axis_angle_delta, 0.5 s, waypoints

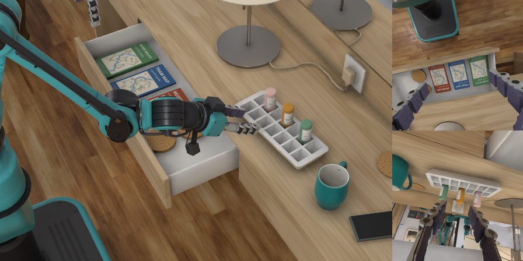R 621 -351 944, 81 9 -58, -10 99 1, 49. L 426 169 995, 0 0 -100, 0 100 0, 116. Camera 57 -1265 2079, 29 61 -74, 89 -46 -4

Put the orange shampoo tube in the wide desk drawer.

right position: 9.9 2.6 -3.5; rotation: 0.05 -1.00 0.06 13.4
left position: 0.0 0.0 0.0
